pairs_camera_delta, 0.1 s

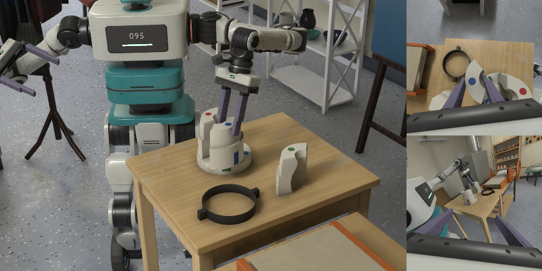R -507 -188 1850, 90 42 -11, -41 77 -49, 128. L 71 -21 1680, -18 96 24, -68 -29 67, 50. Base. Camera 998, -4 -87 -50

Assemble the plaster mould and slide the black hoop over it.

R: position x=+0 y=+0 z=+0 | L: position x=+12 y=-9 z=+9 rotation rx=-0.4 ry=-7.8 rz=-4.5 grip=-10 | base forward=+0 left=+0 turn_left=+0.0
